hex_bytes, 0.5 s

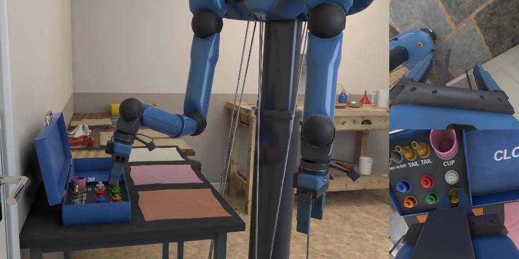R -241 381 1191, -24 97 -6, -23 0 97, 23. L 292 383 915, 0 100 0, -56 0 -83, 94. Base. Camera 455, 1 18 98, 100 -3 0

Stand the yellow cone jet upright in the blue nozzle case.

7E080284A800800800CF2800800800800800800000800800800
